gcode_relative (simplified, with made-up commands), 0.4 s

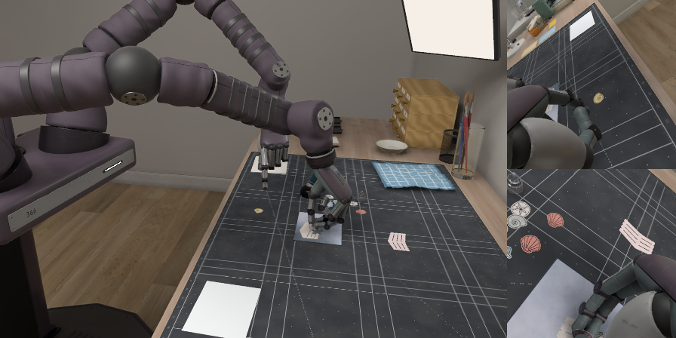R 686 171 24, -34 -3 -94, 93 13 -34, 0, tips 14 34 139, 23 46 141, 6 48 140, -9 34 63, -22 34 57. L 513 338 48, 0 0 -100, -34 94 0, 0, tips 32 -81 97, 22 -121 138, 5 -32 67, -9 -30 61, -22 -31 56. Camera 828 -732 509, -29 88 -37, 95 32 2

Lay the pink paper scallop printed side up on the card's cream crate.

T1 G91 G1 X-0.2 Y0.2 Z2.1 A0.0 B0.0 C0.0 S30.4
T1 M100 (thumb) 0.1 -17.7 0.3
T1 M100 (index) 0.0 17.8 -0.5
T1 M100 (middle) -0.7 18.7 0.1
T1 M100 (ring) 0.0 -1.0 3.4
T1 M100 (little) 0.0 -1.5 3.6
T2 M100 (thumb) 0.0 -0.4 -1.2
